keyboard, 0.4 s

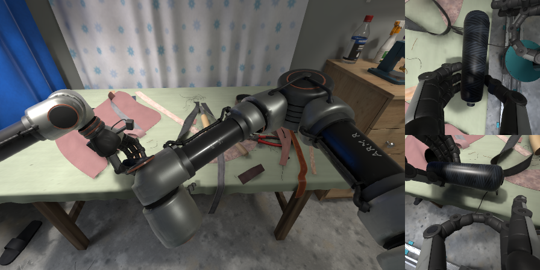R -115 445 329, -29 64 71, 92 0 38, 0, tips 0 -7 128, 23 84 143, 0 4 131, -23 89 140. L -207 426 402, 48 88 4, 8 0 -100, 39, tips 0 29 144, 23 -26 146, 0 -28 147, -23 -25 146. Base. Head -12 38. Camera 484, 0 62 79, 100 0 0

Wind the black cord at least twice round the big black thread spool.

R> r12 w1 q1 L> d21 f24 s2 x15
